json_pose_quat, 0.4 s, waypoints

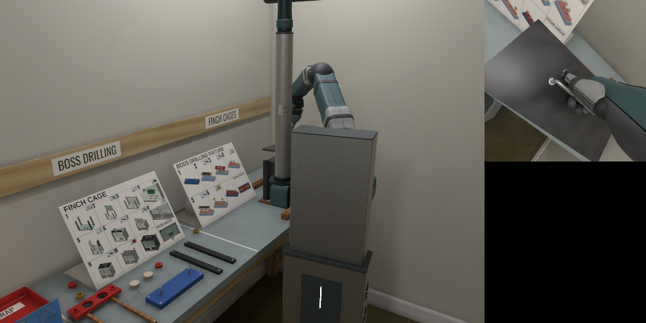R 541 311 286, -12 -59 -80, 16 78 -60, 0, tips 63 97 79, 22 58 89, 5 58 90. Base. Camera -1235 -265 798, 85 43 -31, 44 -90 -2
{"arm": {"position": [0.541, 0.311, 0.286], "rotation": [0.030, -0.094, -0.944, 0.315], "gripper": 0.000, "thumb": [0.063, 0.097, 0.079], "index": [0.022, 0.058, 0.089], "middle": [0.005, 0.058, 0.090]}, "base": [0.000, 0.000, 0.000]}

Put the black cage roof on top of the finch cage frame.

{"arm": {"position": [0.541, 0.311, 0.282], "rotation": [0.031, -0.102, -0.944, 0.313], "thumb": [0.062, 0.097, 0.079], "middle": [0.005, 0.058, 0.091]}}
